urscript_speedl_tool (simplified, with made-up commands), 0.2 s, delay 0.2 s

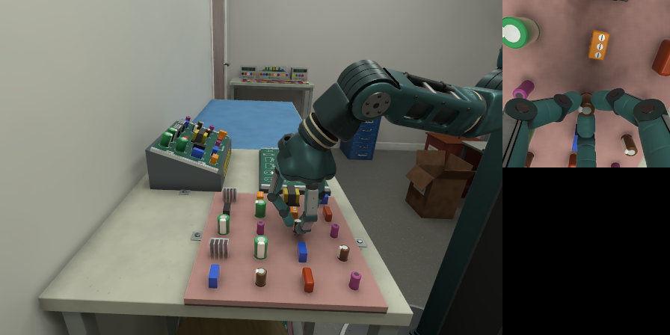R 92 285 422, 0 100 0, 93 0 -36, 12, tips 0 -14 152, 13 7 152, -12 7 152. Base. Camera 1100, 1 40 92, 100 -3 0

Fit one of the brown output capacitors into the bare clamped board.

speedl(in_tool([0.181, -0.063, -0.067, 0.01, -0.01, 0.82]), a=5)
rq_move(255)
set_thumb([0.000, 0.000, 0.000])
set_index([0.000, 0.000, 0.000])
set_middle([0.000, 0.000, 0.000])
set_base([0.000, 0.000, 0.00])
